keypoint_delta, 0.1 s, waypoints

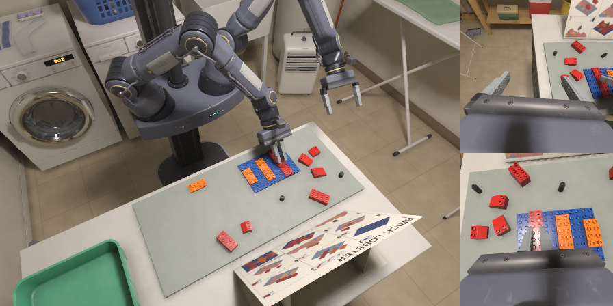R 165 848 588, 29 77 -56, -89 0 -46, 14. L 394 745 738, 25 64 -72, -94 0 -33, 110. Base. Camera 1748, -2 81 59, 100 2 0

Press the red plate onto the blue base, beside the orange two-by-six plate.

R502509498508484484508484484 L500500500500501500500500499 B500499500
